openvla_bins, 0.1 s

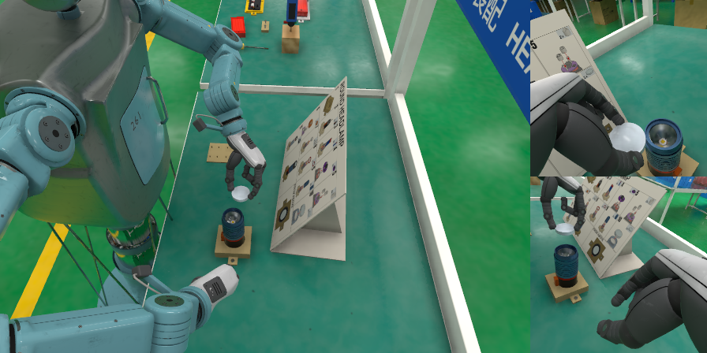R -107 207 781, -26 28 92, 85 -39 36, 12, tips 16 28 124, 15 66 125, 6 43 74. L -55 34 968, -22 90 37, -90 -34 28, 24, tips 15 -18 124, 15 -72 125, 6 -44 63. Base. Camera 904, 1 -67 -75

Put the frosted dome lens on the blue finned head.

128 128 128 128 128 128 31 128 128 128 128 128 128 128 128 128 124 137 124 129 132 132 25 128 128 128 128 128 128 128 128 128 128 128 128
